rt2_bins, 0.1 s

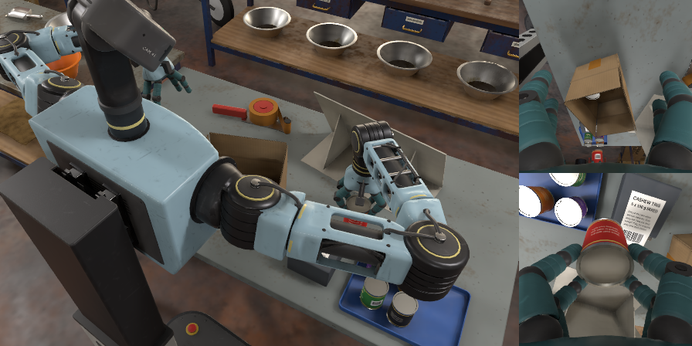R 404 -302 1021, 6 -1 -100, -35 94 -3, 46, tips 19 -31 130, 19 31 131, -19 25 131, -19 -26 131. L 388 292 1082, 1 -21 -98, 100 8 0, 112, tips 19 66 131, 19 -66 131, -19 -66 131, -19 67 131. Base. Camera -264 -500 1839, 55 40 -73, 58 -81 -1

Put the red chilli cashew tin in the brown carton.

0 126 149 132 129 129 145 183 128 128 128 128 128 128 128 128 128 128 128 128 128 128 128 128 128 128 1 128 128 128 128 128 128 128 128 128 128 128 128 128 128 128
